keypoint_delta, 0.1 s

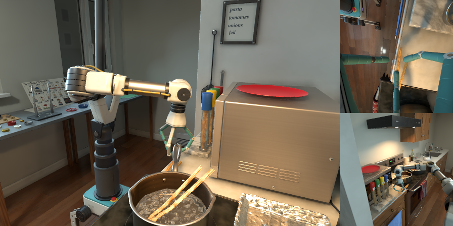R 16 441 819, -9 100 -2, 69 5 -72, 40, tips 0 -26 168, 23 13 168, -23 13 168. Base. Camera 1384, 0 29 96, 100 -2 0

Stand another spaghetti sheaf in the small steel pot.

R499511505510502490501500512t500505500i495497499m505498500 B500500500
